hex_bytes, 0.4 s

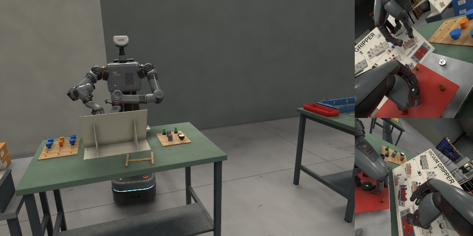R -553 511 1705, 1 100 -1, 92 -1 -39, 31, tips 17 23 123, 26 71 125, 6 71 124, -13 40 67. L -487 589 1832, 0 100 0, 3 0 100, 30, tips 15 -24 124, 26 -70 125, 6 -70 125, -13 -40 66. Base. Camera 692, -1 29 96, 100 4 0

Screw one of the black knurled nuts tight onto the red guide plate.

809809800800800800ACB8008008008008008008008008008008008007F68027FE800800800BD380F7DA7FF7FA83C8008008297FE8008008008008007FD
